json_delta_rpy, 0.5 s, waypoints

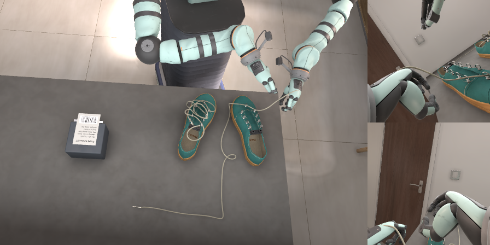R 546 86 211, 44 58 -68, 90 -23 38, 6, tips 15 26 90, 15 53 91, 5 36 62. L 569 149 89, 36 -40 -84, -84 25 -48, 7, tips 15 -25 90, 15 -54 92, 6 -36 62. Base. Camera 917 -356 1014, -36 14 -92, 23 97 6

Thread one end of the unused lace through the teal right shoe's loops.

{"right": {"position": {"x": 4.1, "y": 26.1, "z": -71.0}, "rotation": {"roll": 18.3, "pitch": 5.3, "yaw": 6.9}, "thumb": {"thumb_x": 0.0, "thumb_y": -0.2, "thumb_z": 0.0}, "index": {"index_x": 0.0, "index_y": 0.0, "index_z": -0.1}, "middle": {"middle_x": 0.0, "middle_y": -0.3, "middle_z": -0.3}}, "left": {"position": {"x": 0.2, "y": 0.1, "z": -0.3}, "grip": 0.10, "thumb": {"thumb_x": 0.1, "thumb_y": -0.1, "thumb_z": 0.0}, "index": {"index_x": 0.0, "index_y": 0.0, "index_z": -0.1}, "middle": {"middle_x": 0.0, "middle_y": -0.1, "middle_z": -0.6}}, "base": {"forward": 0.0, "left": -0.1, "turn_left": 0.0}}
